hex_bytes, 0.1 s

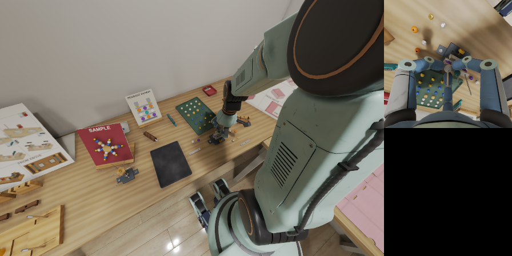R 155 543 363, 1 100 0, -88 1 -48, 19, tips 0 -17 132, 16 8 132, -15 9 132. Base. Head -28 55. Camera 605, 0 82 57, 100 0 0

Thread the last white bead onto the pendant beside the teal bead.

8008007DA800800800DC7800800800800800800800800800800800800800800
